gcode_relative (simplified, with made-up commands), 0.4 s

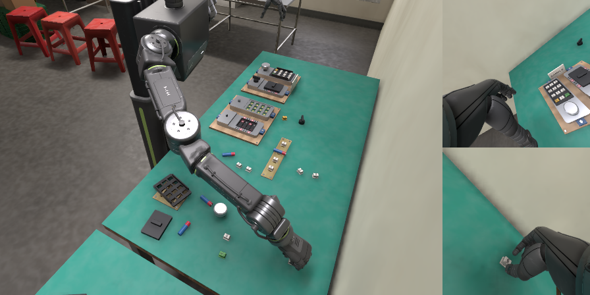R 618 -559 35, 0 0 -100, 100 -7 0, 10, tips 12 23 105, 13 55 105, 5 36 63, -8 34 55, -18 33 50. L 328 464 265, 0 0 -100, -100 0 0, 81, tips 13 10 103, 18 -89 104, 3 -90 105, -11 -90 102, -24 -88 86. Base. Camera 524 -903 763, -22 66 -72, 95 32 0

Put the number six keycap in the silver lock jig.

T1 G91 G1 X-0.5 Y0.5 Z-15.3 A0.0 B0.1 C0.5 S10.4
